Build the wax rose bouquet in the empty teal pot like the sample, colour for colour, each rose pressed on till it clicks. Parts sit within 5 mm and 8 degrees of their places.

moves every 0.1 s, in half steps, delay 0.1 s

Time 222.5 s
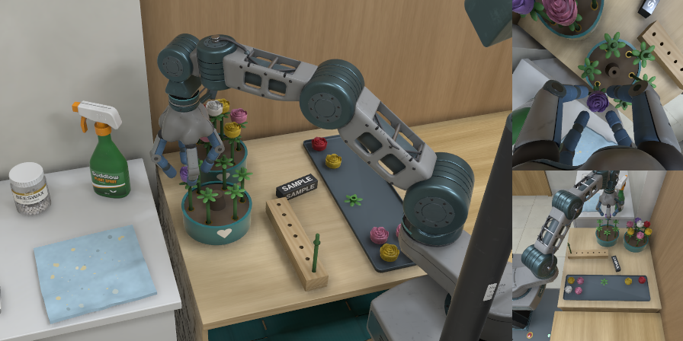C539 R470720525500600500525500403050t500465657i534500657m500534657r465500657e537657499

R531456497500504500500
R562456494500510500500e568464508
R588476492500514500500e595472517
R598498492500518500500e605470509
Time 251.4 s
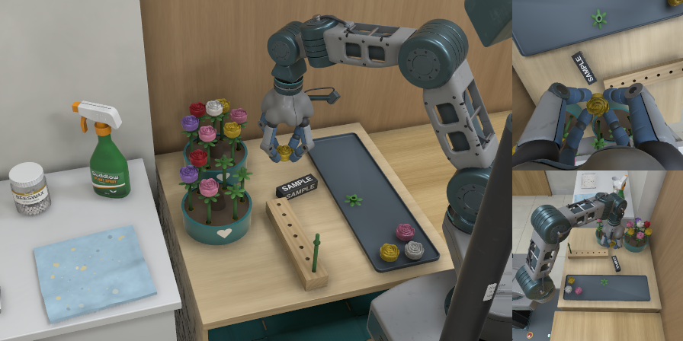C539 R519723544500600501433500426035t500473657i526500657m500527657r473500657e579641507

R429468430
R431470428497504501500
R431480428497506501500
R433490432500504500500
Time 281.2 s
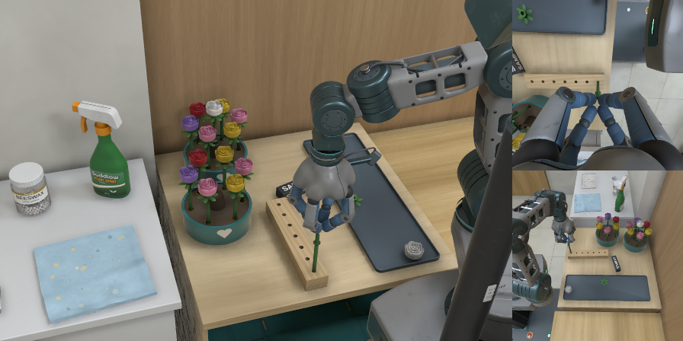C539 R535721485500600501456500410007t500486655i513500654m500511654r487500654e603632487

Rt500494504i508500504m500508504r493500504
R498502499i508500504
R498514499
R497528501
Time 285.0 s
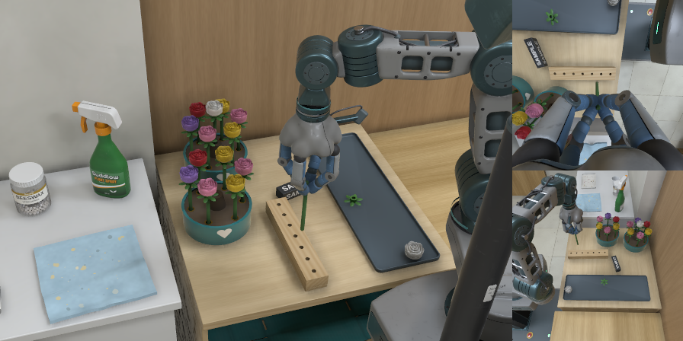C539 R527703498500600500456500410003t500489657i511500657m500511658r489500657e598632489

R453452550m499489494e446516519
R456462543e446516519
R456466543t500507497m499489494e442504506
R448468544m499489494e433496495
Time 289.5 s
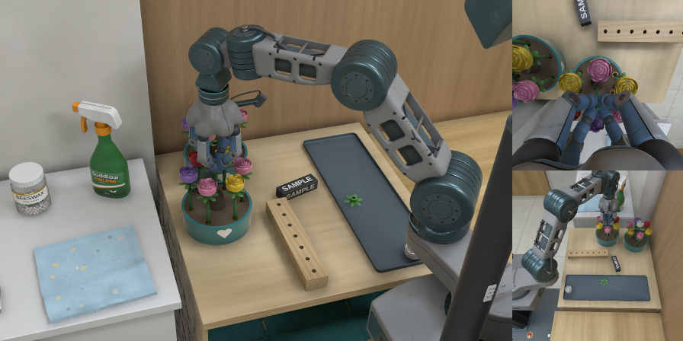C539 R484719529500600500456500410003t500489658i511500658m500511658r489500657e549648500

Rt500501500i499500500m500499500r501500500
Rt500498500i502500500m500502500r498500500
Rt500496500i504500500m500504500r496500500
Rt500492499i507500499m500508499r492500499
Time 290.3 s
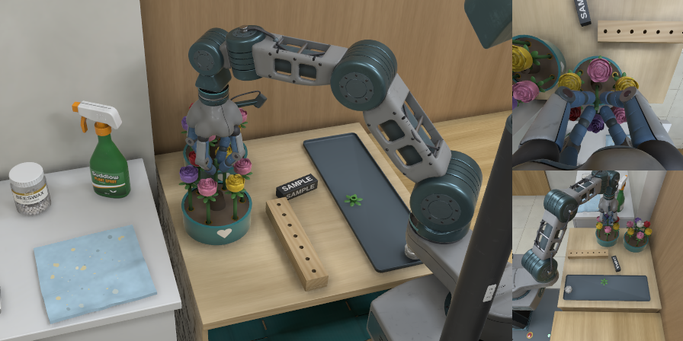C539 R484719529500600500456500410019t500481657i519500657m500519657r481500657e549648500

Rm500499500
hold
hold
hold
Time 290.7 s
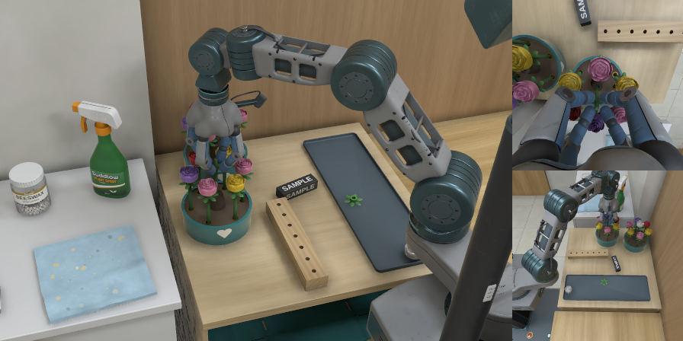C539 R483719529500600500456500410019t500481657i519500657m500519657r481500657e549648500

R500490500
R500478500
R502468501
R503462502
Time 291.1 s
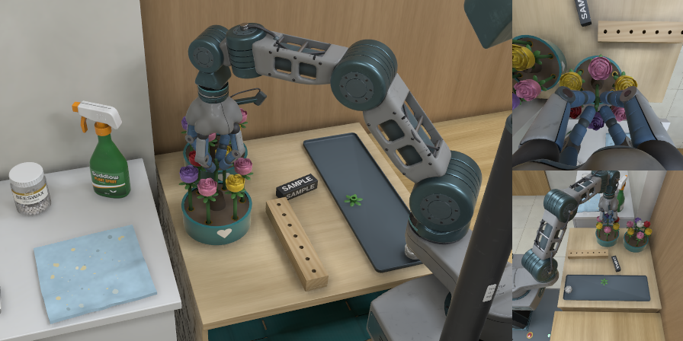C539 R483717529500600500456500410019t500481657i519500657m500519657r481500657e549648500

R518456505
R534458507
R538482509
R527508507
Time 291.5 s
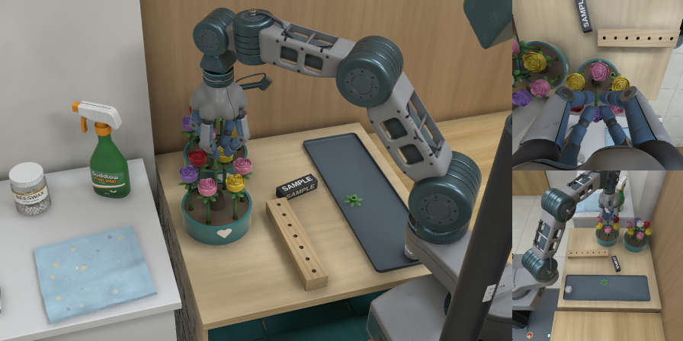C539 R487708530500600500456500410019t500481657i519500657m500519657r481500657e553645499

R513514502
R504506501
hold
hold
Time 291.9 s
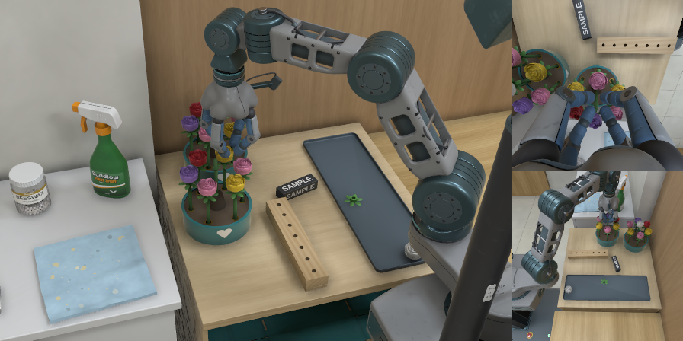C539 R491710531500600500456500410019t500481657i519500657m500518657r481500657e556644500

Ri501500501m500501500
Rt500490504i514500505m500511504r485500505
Rt500466507i543500507m500535507r453500507
Rt500449505i581500494m500558504r415500492
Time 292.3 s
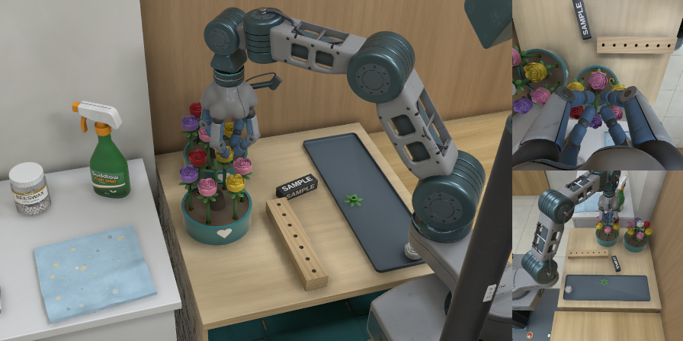C539 R491710531500600500456500410024t500478659i522500659m500521658r478500659e556644500

Rt500446498i579500484m500561497r417500480
Rt500459493i556500480m500543493r446500479
Ri531500481
Ri517500487r488500490
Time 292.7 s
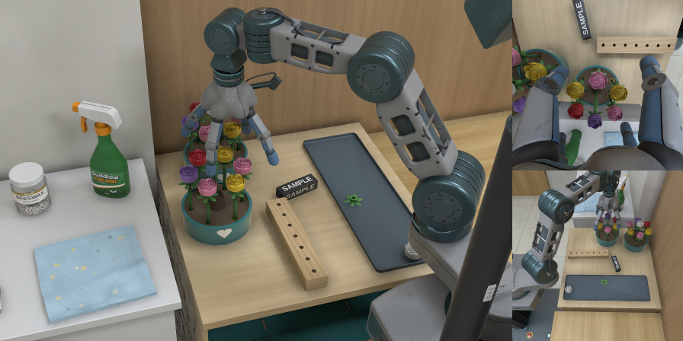C539 R491710531500600500456500410150t500416661i607500651m500585661r390500649e556644500

Ri508500493r491500492
R504500501t500505499i505500496m500496499
R521494505500502500500t500512499m500489499
R544492511500504500500m500489500
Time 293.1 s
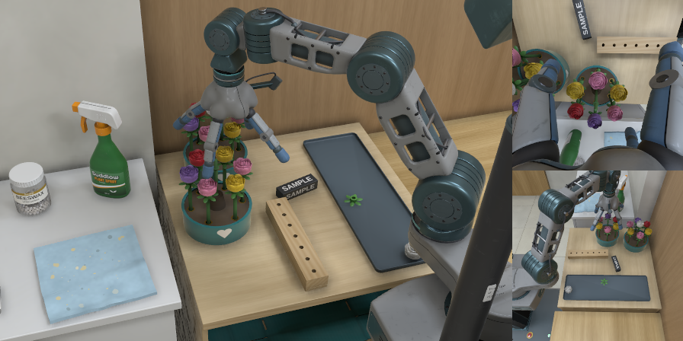C539 R491710531500600500456500410160t500409658i623500639m500592658r377500639e556644500

R574506517500508500500t500511500m500489500
R596526523500514500500t500512500m500489500
R604538525500516500500t500512500m500489500
R602542524500518500500t500512500m500489500
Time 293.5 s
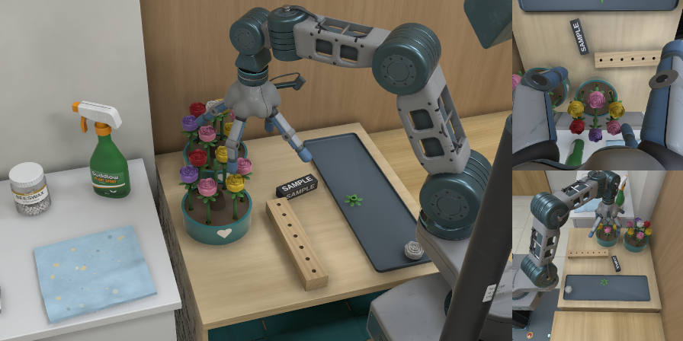C539 R505712534500600500450500413134t500425658i624500638m500577658r376500638e569639500

R601546523500518500500t500512500m500489500
R602550521498518499500t500512500m500489500
R599552522498520499500t500512500m500489500
R596554522500520500500t500512500m500489500
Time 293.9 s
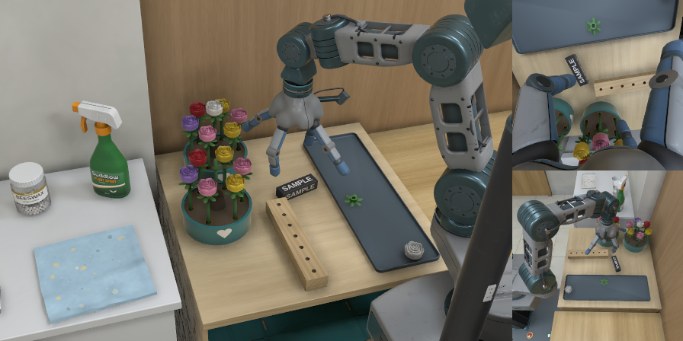C539 R527722539500600500439500420104t500440657i624500638m500564658r376500638e584635500

R596556522500518500500t500512500m500488500
R596560522500518500500t500512500m500488500
R592564522500516500500t500512500m500488500
R584564519500514500500t500512500m500487500
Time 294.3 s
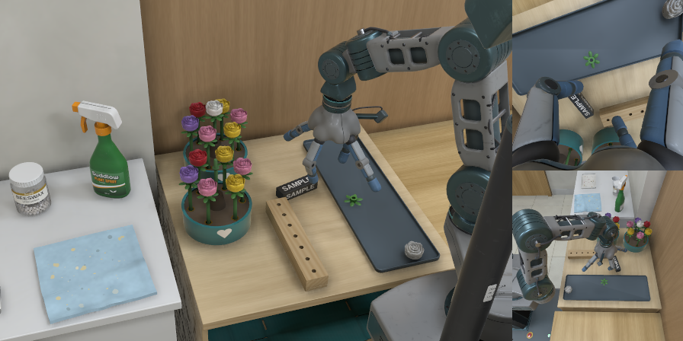C539 R548734544500600500429500430075t500456658i624500638m500550658r376500638e595634502

R561558513500510500500t500512500m500487500
R539546507t500512500m500487500
R517526504t500506500m500487500
R504508501501500498500t500505500m500492500
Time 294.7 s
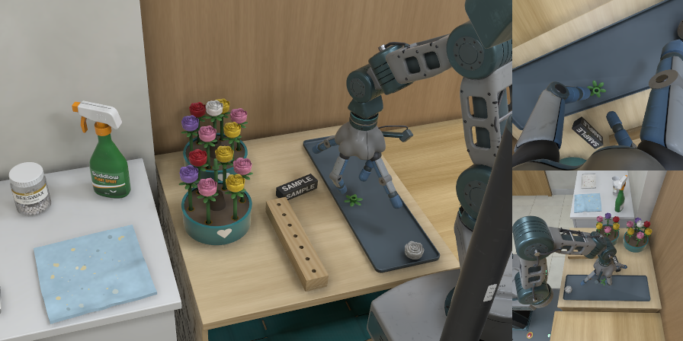C539 R562747547499600500424499435044t500471658i624500638m500535658r376500638e599636505

Rt500505499i499500501m500494498r501500501
Rt500502500i499500500m500495500r499500500
R500502500t500503499i499500501m500493498r501500501
R500514500t500501499i500500499m500498499r500500501
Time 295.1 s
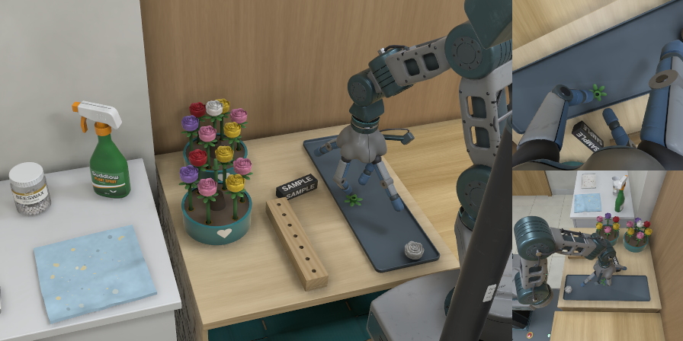C539 R562748547500600500424500435029t500477657i623500639m500525657r376500638e599636506

R497530501t500499500m500500501
R497538501m500501501r499500499
R500536500
R501526498
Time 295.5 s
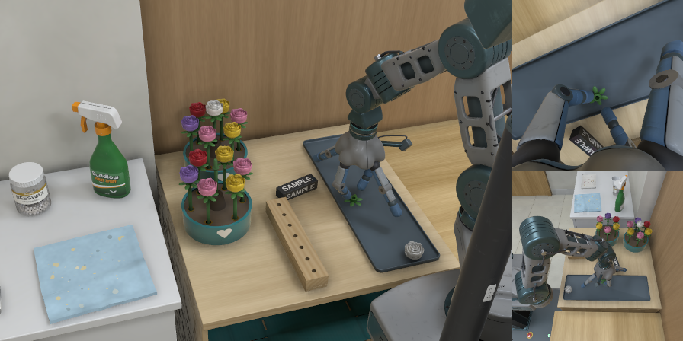C539 R562753547500600500424500435027t500477657i624500638m500523657r376500638e596638509

R500518500
R500510500
hold
hold
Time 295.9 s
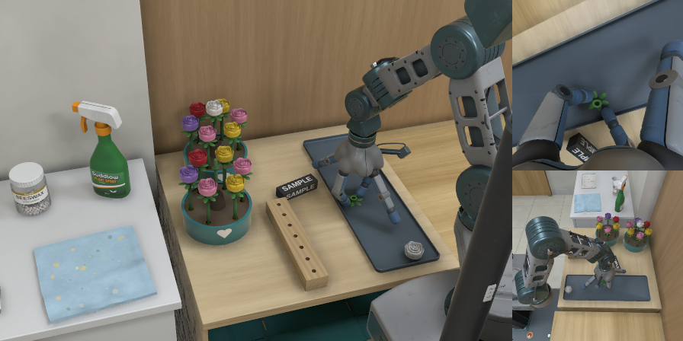C539 R562757547500600500424500435027t500477657i624500638m500523657r376500638e594639511

Rt500511500m500489500
R500502500t500502500m500497499r501500501
Rt500504498i497500503m500493497r504500503
Rt500504498i494500505m500493497r506500505
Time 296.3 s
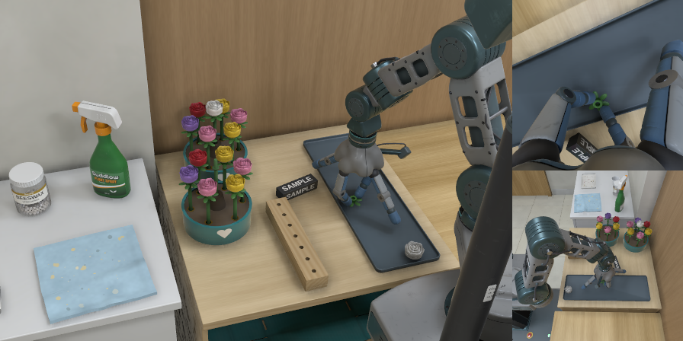C539 R562757547500600500424500435017t500482657i624500638m500518657r376500638e594639511

Ri493500506r507500506
Ri494500505r507500505
Ri493500505r507500505
Rr507500505
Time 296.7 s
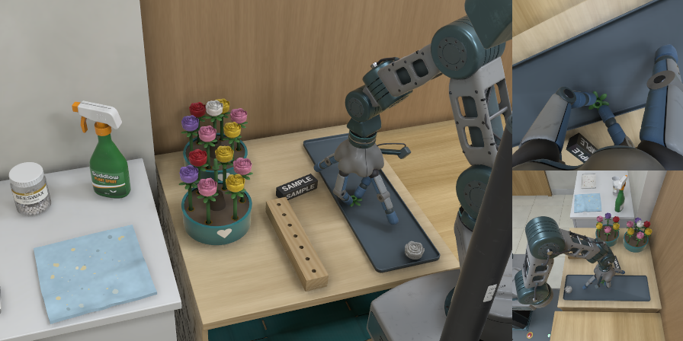C539 R562757547500600500424500435014t500483656i618500643m500516656r382500643e594639511

Ri496500503r506500504
R500490500i495500503r505500504
R500470500
R492446497500498500500
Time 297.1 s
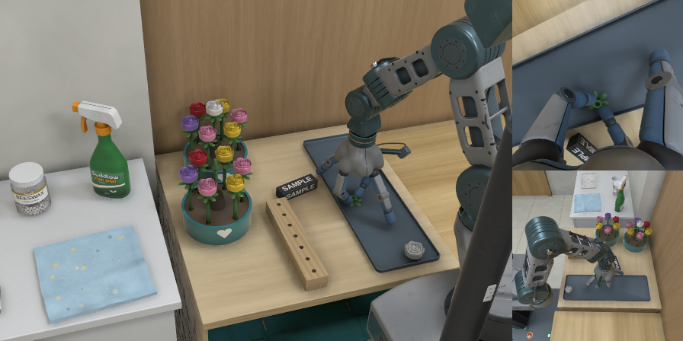C539 R562757547500600500424500435013t500483657i611500648m500516656r391500650e594639510

R475426495i498500501r499500499
R454420490r497500498
R435422485498498499500
R422428483r500500499
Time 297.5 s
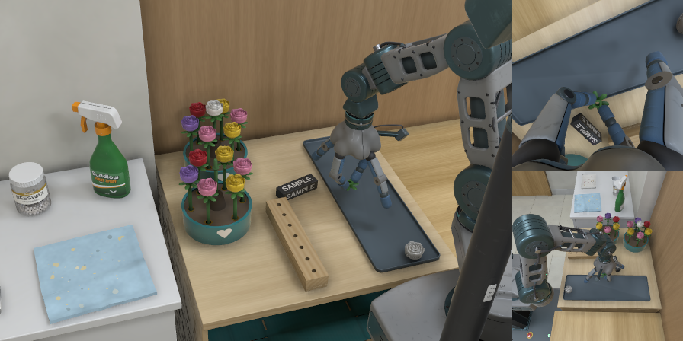C539 R557743546500600501424500435013t500483657i607500650m500516657r391500650e597635504

R415434483500498500500r500500499
R409440481500496500500r501500500
R408444478r503500502
R405448479
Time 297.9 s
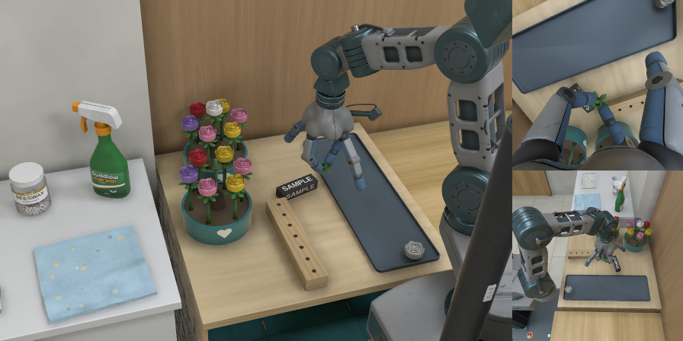C539 R539728542500600500426500433013t500483657i607500650m500516657r390500649e591634500

R405450479499496502500
R404454477
R403456479500496500500
R401462478
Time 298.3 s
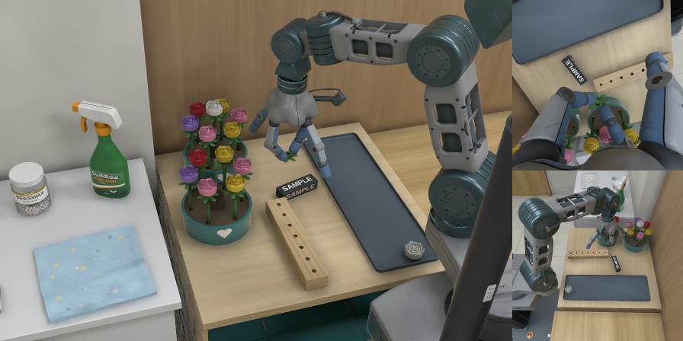C539 R519717537500600500427500431013t500483657i607500651m500516657r393500651e579636500

R399466477500498500500
R399472477
R397482477502498501500
R412500480
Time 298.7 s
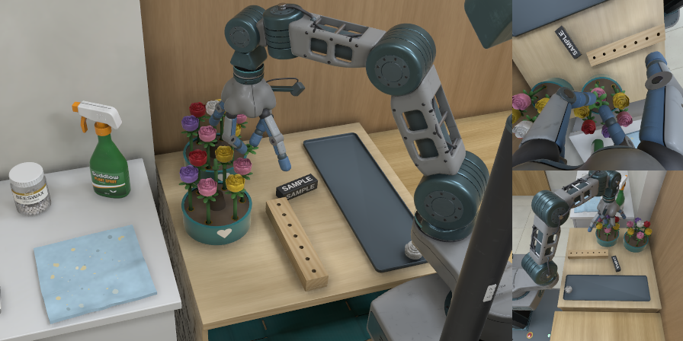C539 R498709532501600500428500430013t500483657i607500651m500516657r394500651e561641499

R441518486
R470522494
hold
R497502501
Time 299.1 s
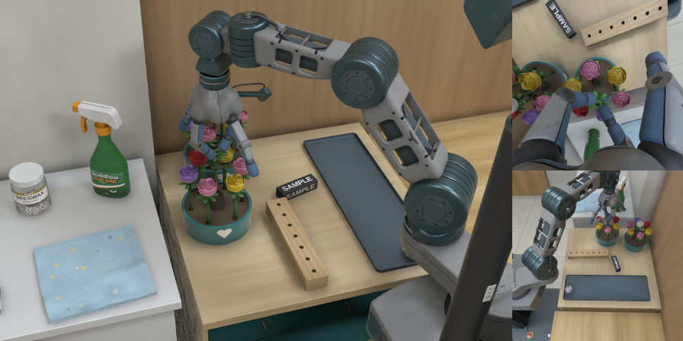C539 R484711529501600500429501430013t500483657i607500651m500516657r394500651e549646499

hold
hold
R500502500
R501504498
R501506498
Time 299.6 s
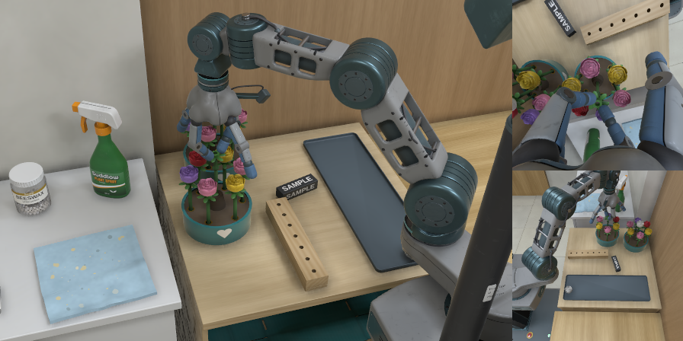C539 R483712529500600500429500430013t500483657i607500651m500516657r394500651e549646499

R500508500
R500510500
R500512500
R500512500
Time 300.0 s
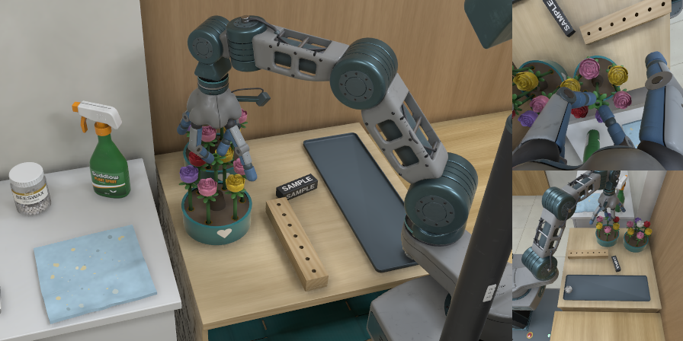C539 R483713529500600500429500430013t500483657i607500651m500516657r394500651e549647499

R500512500
R501512498
R500510500
R500510500
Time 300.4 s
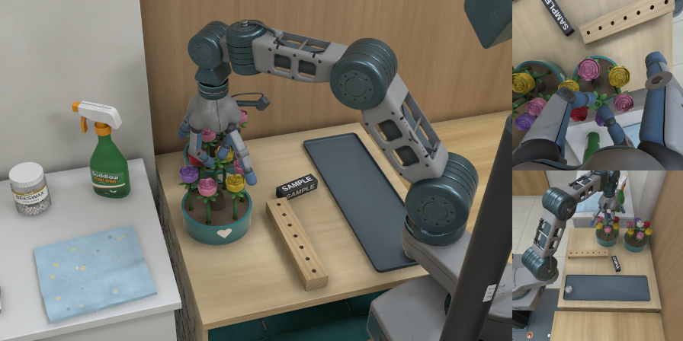C539 R483716529500600500429500430013t500483657i607500651m500516657r394500651e549647499

R500512500
R500512500
R500508500
hold
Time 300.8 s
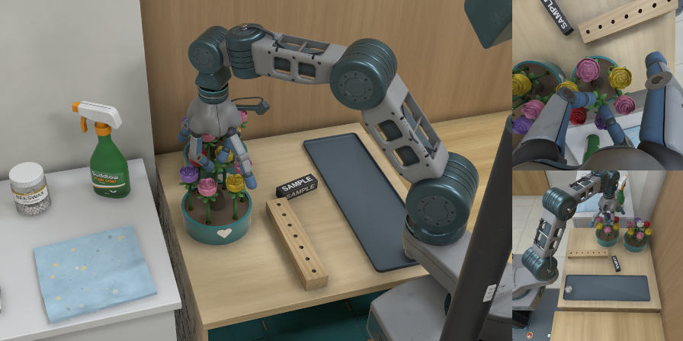C539 R483719529500600500429500430013t500483657i607500651m500516657r394500651e549647499

hold
hold
hold
hold
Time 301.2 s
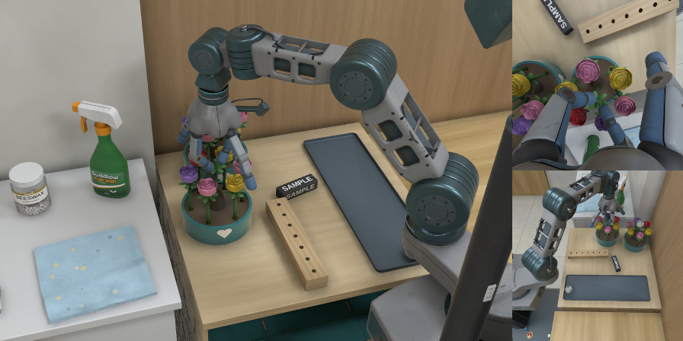C539 R483719529500600500429500430013t500483657i607500651m500516657r394500651e549647499

Rr499500500
Rt500500499i505500497m500499499r494500496
Rt500496500i511500493m500504500r487500491
Rt500494501i513500490m500507501r487500490
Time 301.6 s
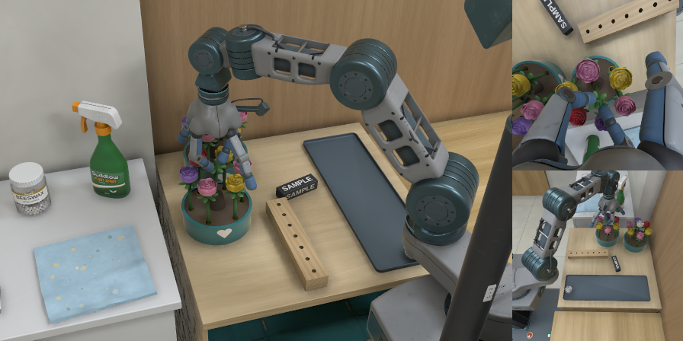C539 R483719529500600500429500430013t500483656i608500650m500516656r392500650e549647499

Rt500494501i512500490m500507501r488500490
hold
hold
Rr499500499
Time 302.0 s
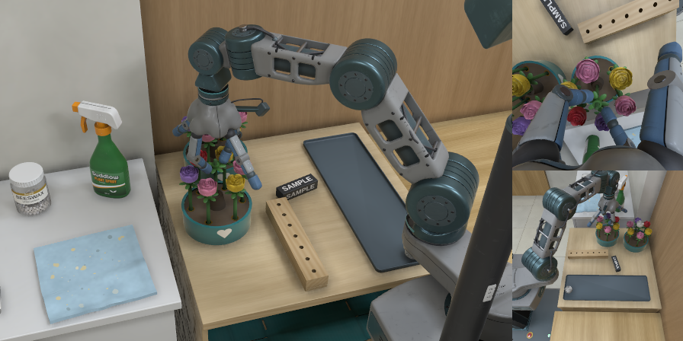C539 R483719529500600500429500430027t500477657i623500639m500522657r377500639e549647499

hold
hold
hold
R502486501
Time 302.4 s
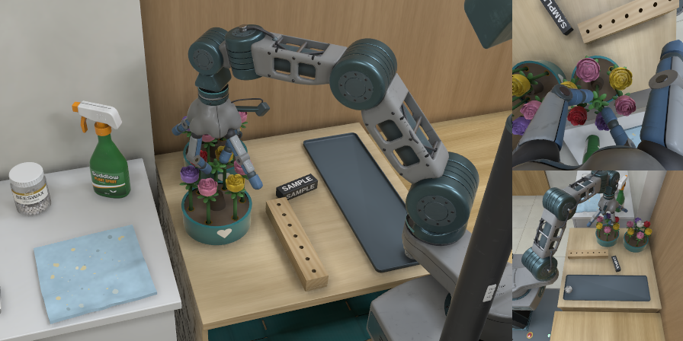C539 R483719529500600500429500430028t500476657i624500638m500523657r376500638e549647499

R502472501
R500466500
R498470499
R500482500
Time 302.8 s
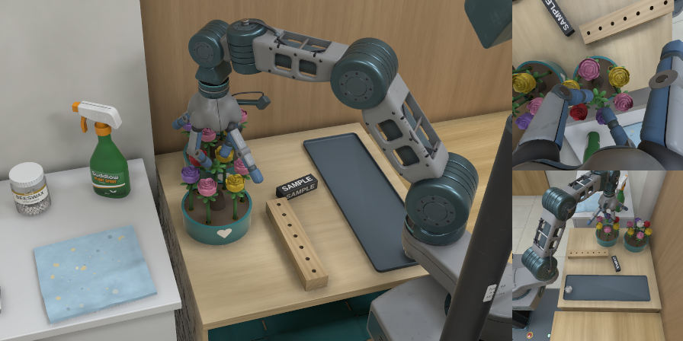C539 R484714529500600500429500430028t500476657i624500638m500523657r376500638e549646499

hold
hold
hold
hold
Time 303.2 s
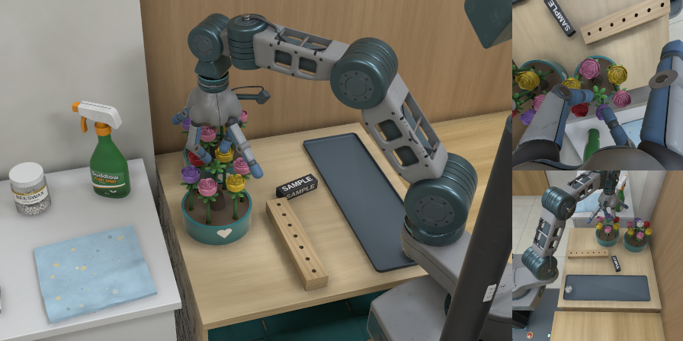C539 R483712529500600500429500430028t500476657i624500638m500523657r376500638e549646499

Rm500501501
Rt500490504i496500504m500510504r504500504
Rt500468507i486500510m500533507r513500510
Rt500451504i477500516m500555503r523500516
Rt500445496i475500515m500558496r525500515
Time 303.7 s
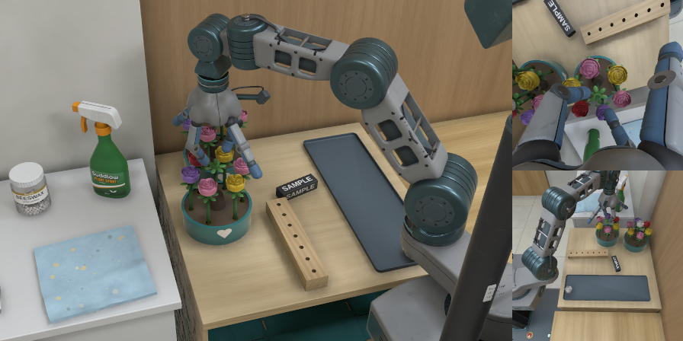C539 R483712529500600500429500430053t500463662i619500642m500535662r381500642e549646499

Rt500462493i482500510m500540493r518500510
hold
hold
Rm500503499
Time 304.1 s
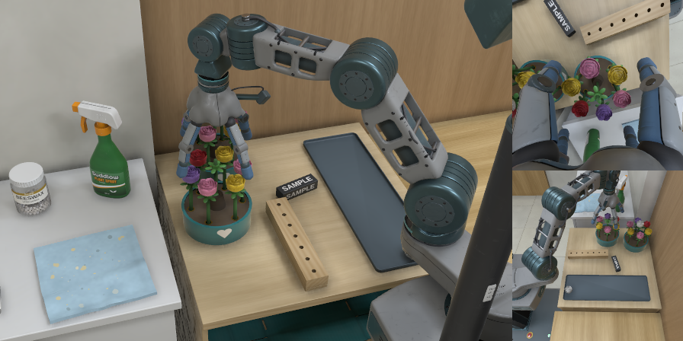C539 R483712529500600500429500430160t500410659i596500657m500589659r404500657e549646499

R504498498t500505500i493500500m500495500r507500500
R521492495t500512500i487500500m500488500r513500500
R541486490t500512500e544480499
R570490483500502500500t500511499i490500499m500490499r510500499
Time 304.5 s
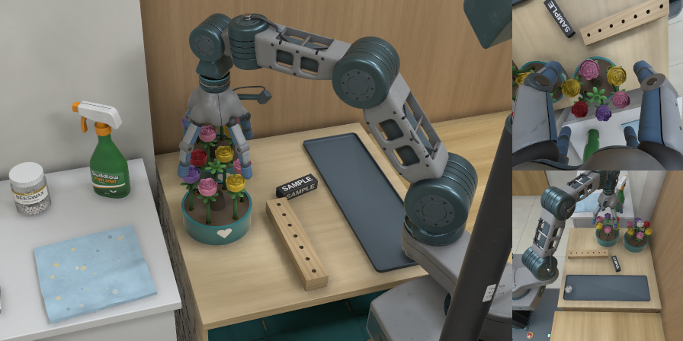C539 R485712528500600500429500430155t500413658i587500658m500587658r412500658e551645498

R594502480500506500500t500511500i490500500m500490500r511500500
R605512475498508499500t500512500i489500500m500489500r511500500
R607516474498508499500t500513500i489500500m500489500r512500500
R606520476498506499500t500512500i489500500m500489500r511500500
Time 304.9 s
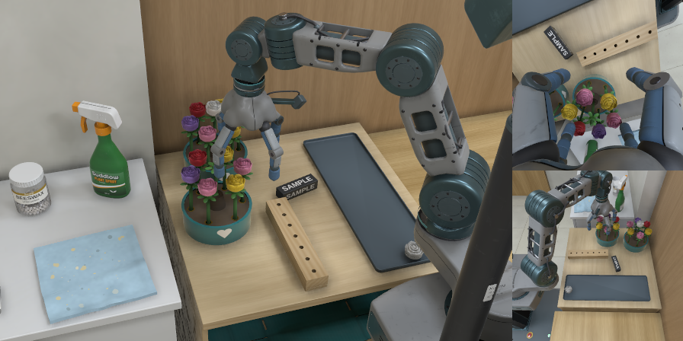C539 R500711525500600501427500432130t500427657i576500658m500576658r424500658e569637496

R605522475498508499500t500512500i489500500m500489500r511500500
R605524475498508499500t500512500i489500500m500489500r511500500
R605526475498508499500t500512500i489500500m500489500r511500500
R605528475498508499500t500512500i488500500m500488500r512500500
